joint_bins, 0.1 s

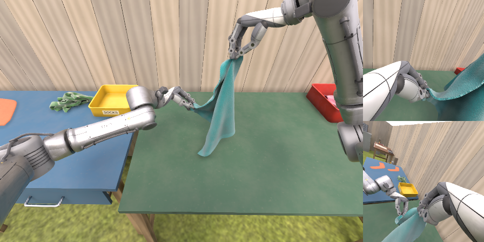R joints 58 44 -9 112 78 -91 18, 649 -165 439, 7 27 -96, 69 68 24, 0, tips 19 50 131, 26 56 134, 7 61 135, -11 54 132. L joints 53 38 -59 101 38 -32 91, 703 -44 207, -4 -81 -59, -99 11 -9, 0, tips 17 -43 135, 23 -57 136, 9 -55 137, -12 -51 131. Torso joints 742. Base. Head 0 43. Camera 140 -1 645, 73 0 -68, 0 -100 0

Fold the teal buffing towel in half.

126 129 128 133 124 128 135 0 128 128 128 128 128 128 128 128 128 128 128 128 129 134 129 136 127 122 129 0 128 128 128 128 128 128 128 128 128 128 128 128 128 128 128 128 128 128
